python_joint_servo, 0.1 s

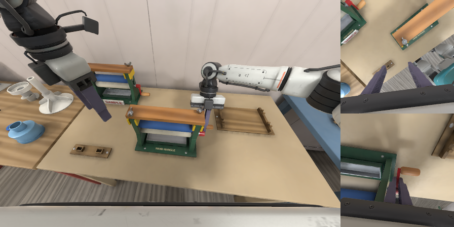R joints 88 27 -103 77 -68 92 -126, 421 -147 89, -44 3 -90, -10 -100 1, 8. L joints 114 54 -91 118 -69 100 -150, 370 218 290, 0 0 -100, -58 -82 0, 70. Torso joints 345. Base. Camera 146 -2 548, 63 0 -77, 0 -100 0
right.servo_j([1.531, 0.472, -1.793, 1.351, -1.187, 1.607, -2.199])
right.gripper.move(0.008)
left.servo_j([1.991, 0.943, -1.584, 2.056, -1.196, 1.740, -2.613])
left.gripper.move(0.070)
torso.move(0.345)
base.move(0.000, 0.000, 0.000)

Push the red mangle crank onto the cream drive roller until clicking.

right.servo_j([1.531, 0.457, -1.787, 1.351, -1.180, 1.590, -2.180])
right.gripper.move(0.000)
left.servo_j([1.989, 0.950, -1.584, 2.056, -1.198, 1.739, -2.620])
